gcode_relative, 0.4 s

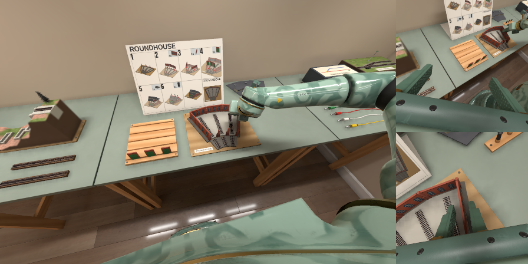R 509 -308 57, 51 -26 -82, -44 -90 1, 26. L 337 348 323, 54 -54 -64, -71 -70 -1, 110. Base. Camera 142 -19 476, 59 -16 -79, -25 -97 0

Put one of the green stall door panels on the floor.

T1 G91 G1 X-5.3 Y3.6 Z22.9 A0.0 B0.0 C0.0 S25.7
